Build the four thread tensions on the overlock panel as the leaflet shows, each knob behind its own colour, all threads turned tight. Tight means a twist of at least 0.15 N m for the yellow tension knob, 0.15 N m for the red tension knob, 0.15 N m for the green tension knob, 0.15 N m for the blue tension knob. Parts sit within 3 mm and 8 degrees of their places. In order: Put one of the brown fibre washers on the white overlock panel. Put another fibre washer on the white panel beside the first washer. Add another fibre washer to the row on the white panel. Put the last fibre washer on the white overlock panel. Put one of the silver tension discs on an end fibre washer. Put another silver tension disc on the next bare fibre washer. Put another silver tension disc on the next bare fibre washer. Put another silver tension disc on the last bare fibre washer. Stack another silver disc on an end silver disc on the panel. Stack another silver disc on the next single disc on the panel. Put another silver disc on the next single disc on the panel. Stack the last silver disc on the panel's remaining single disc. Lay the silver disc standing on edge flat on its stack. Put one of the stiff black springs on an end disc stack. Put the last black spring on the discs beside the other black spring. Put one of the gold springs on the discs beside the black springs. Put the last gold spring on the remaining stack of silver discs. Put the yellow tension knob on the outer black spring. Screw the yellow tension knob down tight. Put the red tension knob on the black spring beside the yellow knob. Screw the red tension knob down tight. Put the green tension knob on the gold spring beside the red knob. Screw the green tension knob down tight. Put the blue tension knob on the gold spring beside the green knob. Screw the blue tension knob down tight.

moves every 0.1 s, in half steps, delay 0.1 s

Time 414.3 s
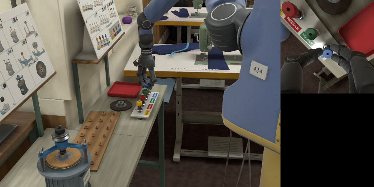C526 R499716713500600500437500578021t500476676i515517678m485522677e573549690

R503496503501410499500t500496499i500508500m500505500
R501496501501398499500t500496499i500510500m500503500
R500496500500398500500t500497500i500510500
R500496500500398500500t500499501i500505501m500501501
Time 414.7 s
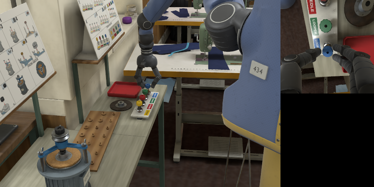C526 R500716714500600500403500526032t500472676i515525678m485526677e566543688

R500496500500398500500i500501501
R499496499500398500500i500498500
R499496499500400500500
R499496499500400500500
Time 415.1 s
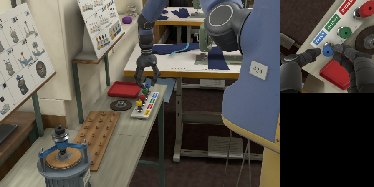C526 R499716714500600500414500450034t500471677i515528678m485527678e553535683

R499496499500400500500e439492484
R499498499500398500500
R499496499500398500500
R499496496500400500500
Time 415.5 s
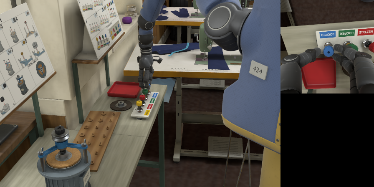C526 R499716714500600500483500401033t500471677i515527678m485527678e537529677

R499496496500400500500
R499498496500400500500
R499498496500398500500e442506481
R499496496500398500500
